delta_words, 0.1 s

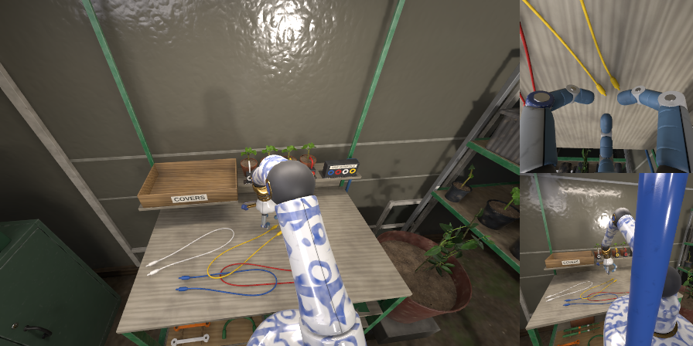R 46 703 562, 17 98 2, 36 -8 93, 36, tips 0 -27 132, 22 13 132, -22 13 132. Base. Camera 795, 0 62 79, 100 0 0

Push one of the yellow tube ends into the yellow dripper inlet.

R up 1 tipaway 0 open 4t500499500i502501501m498501501 B500500500
